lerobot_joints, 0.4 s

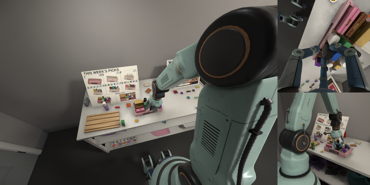R joints 0 13 129 0 24 2, 368 -2 91, 9 0 -100, 100 -3 9, 35, tips 0 -21 147, 25 13 148, -24 13 148. Torso joints 249. Base. Camera 48 191 693, 62 -16 -77, -25 -97 0
{"j1.pos": 0.2, "j2.pos": 13.0, "j3.pos": 129.0, "j4.pos": -0.3, "j5.pos": 23.6, "j6.pos": 1.5, "grip.pos": 25, "thumb_x.pos": 0.0, "thumb_y.pos": -21.0, "thumb_z.pos": 146.7, "index_x.pos": 24.5, "index_y.pos": 12.8, "index_z.pos": 147.8, "middle_x.pos": -24.3, "middle_y.pos": 13.4, "middle_z.pos": 147.9, "t1.pos": 249.3, "forward.pos": 0.0, "left.pos": 0.0, "turn_left.pos": 0.0}

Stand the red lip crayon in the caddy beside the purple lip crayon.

{"j1.pos": 0.1, "j2.pos": 13.0, "j3.pos": 128.9, "j4.pos": -0.5, "j5.pos": 23.6, "j6.pos": 1.8, "grip.pos": 32, "thumb_x.pos": 0.0, "thumb_y.pos": -26.0, "thumb_z.pos": 146.4, "index_x.pos": 28.0, "index_y.pos": 15.1, "index_z.pos": 147.4, "middle_x.pos": -28.7, "middle_y.pos": 15.6, "middle_z.pos": 147.6, "t1.pos": 249.3, "forward.pos": 0.0, "left.pos": 0.0, "turn_left.pos": 0.0}
